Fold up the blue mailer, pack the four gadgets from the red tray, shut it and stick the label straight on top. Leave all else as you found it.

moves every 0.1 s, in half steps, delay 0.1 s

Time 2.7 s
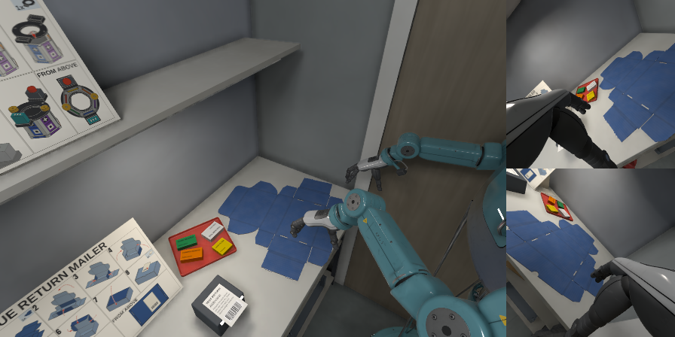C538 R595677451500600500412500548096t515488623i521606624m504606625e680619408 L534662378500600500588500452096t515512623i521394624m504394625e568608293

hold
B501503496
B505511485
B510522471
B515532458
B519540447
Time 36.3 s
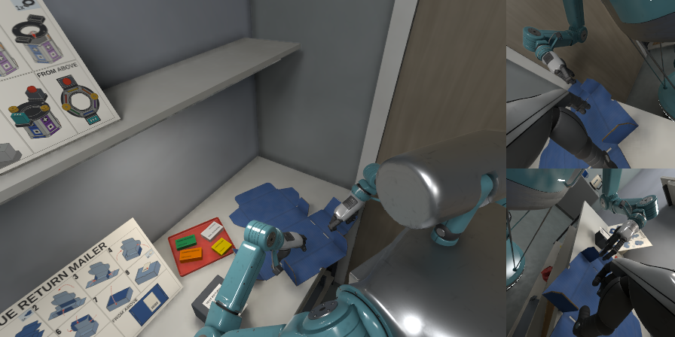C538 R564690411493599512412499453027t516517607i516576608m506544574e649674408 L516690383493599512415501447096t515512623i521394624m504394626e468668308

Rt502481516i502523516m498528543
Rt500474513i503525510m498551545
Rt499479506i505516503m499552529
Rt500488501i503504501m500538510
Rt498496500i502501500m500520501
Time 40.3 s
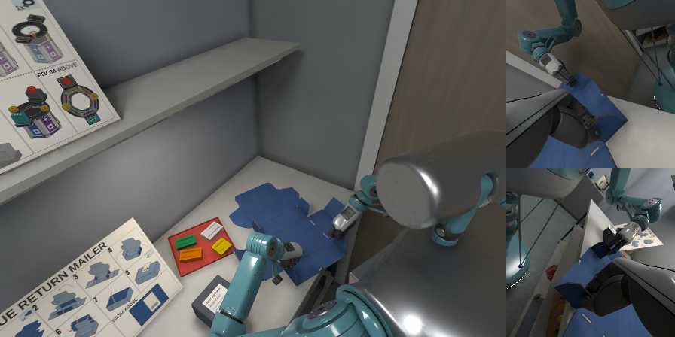C538 R565703411493599512414500450000t516539624i523551625m504551625e652677404 L517703383493599512413500450000t515462624i521450625m503449624e470672305

Rt502526488
hold
hold
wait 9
R500500502498500500500 L498500502496500497500
R497500508487500492500 L495500507487500492500
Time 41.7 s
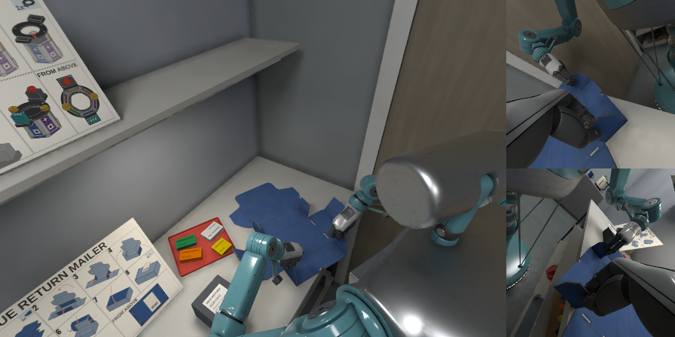C538 R565703411493599512414500450000t516539624i523551625m505551625e652677404 L517703383493599511413500450000t515462624i521450625m505449624e470672305

R492498513474500484500 L492498513476500486500
R489496517469500481500 L489496519468500483500
R489496519467500481500 L489496519467500481500
R489496519467500481500 L489498519467500481500
R489498519467500481500 L489500519467500481500
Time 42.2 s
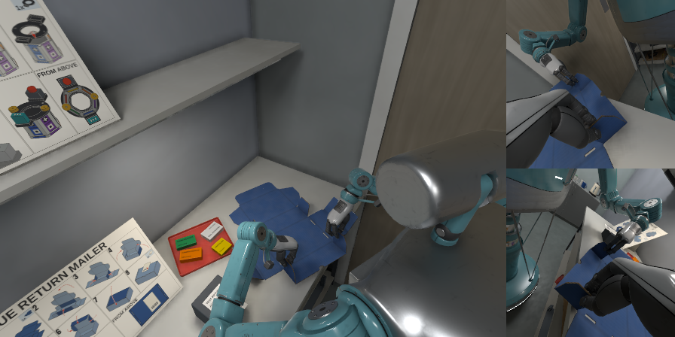C538 R563702414508599487414500450000t516539624i523551625m505551624e640675410 L515702386507599487413500450000t515462624i521450625m505450624e472670317

R489500521467500481500 L489502521467500481500t504474488m500506497
R489502521467500481500 L489504521465500480500
R486504522467500479500t503526488i497482491m499493497 L486506522465500480500
R484508524467500479500 L484510526466500483500
R481514530470500481500 L481516531470500483500
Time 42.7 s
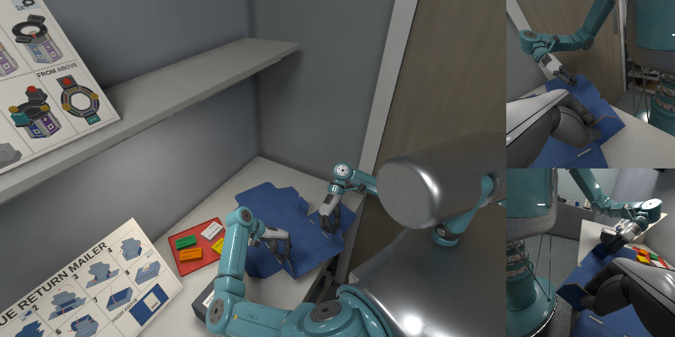C538 R560702418525587458414500449000t516539624i521551625m505551624e624670415 L513702390525587458413500450000t515462624i521450625m504449624e477666333

R480520535480500487500e438462521 L479522533477500488500
R482528536497502495500e461470516 L479530533496500499500
R485536532513502506500 L481538530513500510500
R488540524526500514500 L485542520524500516500
R491538517528500514500 L490540513526500518500
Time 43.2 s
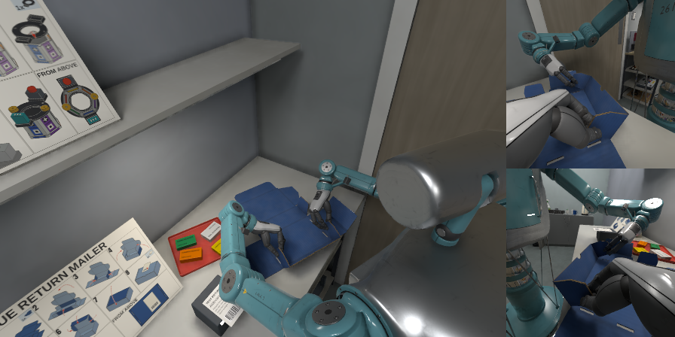C538 R556707426527583452414499450000t516539624i520551625m503552625e615664418 L508706399528583452413501450000t517461624i521450625m504449625e482662343

R497526508519500509500 L495530505518500513500
hold
L499512496
hold
Rt502525488m501491495 L499510496t501475488m501508496
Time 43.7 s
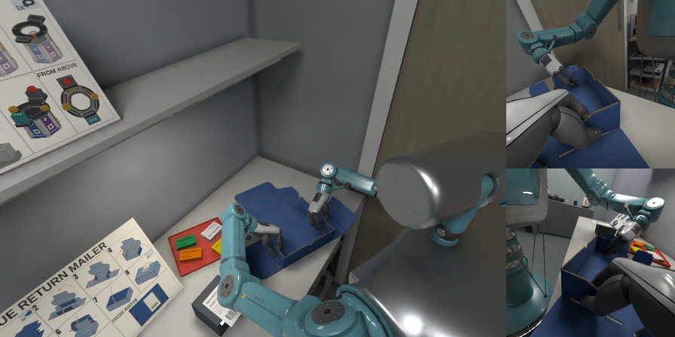C538 R554710428523589461414500449000t516539624i520551625m503552625e617666418 L507710401522589461413500450000t516462624i521450625m504449625e481663340

Rt501518493i500487495m501494497 Lt501482493i498515494m500505498
Rt500505498i500496498m500498499 Lt500495498i500504498m500502499
Rt500499500i500501500m500501500 Lt500501500i499500500m499499500
Rt500499500i499501500m500502500 Lt499501500i497498500m500498500
Rt500499500i499502500m500502500 Lt499501500i499498500m500497500
